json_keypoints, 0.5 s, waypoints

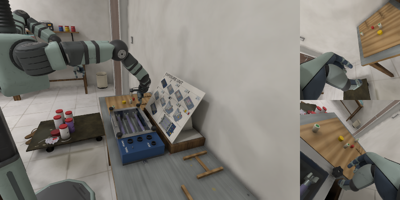R 620 -196 915, 1 0 -100, 59 81 1, 24, tips 12 14 105, 13 64 105, 5 37 62, -8 34 55. L 443 249 1041, 0 0 -100, -100 -1 0, 23, tips 13 -15 105, 13 -64 105, 5 -37 62, -8 -34 55. Base. Camera -109 -856 1376, 72 56 -42, 63 -78 4
{"right": {"points": [618.9, -195.8, 1035.4, 607.2, -213.2, 915.2, 632.9, -178.0, 915.5], "thumb": [12.0, 14.4, 104.6], "index": [13.0, 64.5, 105.0], "middle": [4.7, 36.6, 62.5], "ring": [-8.3, 33.6, 55.1]}, "left": {"points": [442.9, 248.9, 1161.4, 421.3, 248.7, 1041.5, 464.0, 248.9, 1041.4], "thumb": [12.8, -14.7, 104.8], "index": [13.0, -63.5, 105.4], "middle": [5.1, -36.6, 62.4], "ring": [-8.2, -33.7, 55.0]}, "base": [0.0, 0.0, 0.000]}

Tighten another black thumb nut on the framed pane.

{"right": {"points": [611.3, -186.5, 1011.4, 599.6, -203.9, 891.2, 625.3, -168.7, 891.5], "thumb": [12.2, 14.5, 104.6], "index": [13.0, 65.0, 105.0], "middle": [4.7, 36.7, 62.6], "ring": [-8.3, 33.7, 54.4]}, "left": {"points": [442.4, 249.2, 1161.3, 421.5, 249.1, 1041.3, 463.8, 249.4, 1041.4], "thumb": [13.0, -14.7, 104.8], "middle": [5.1, -36.6, 62.5], "ring": [-8.2, -33.6, 54.5]}}
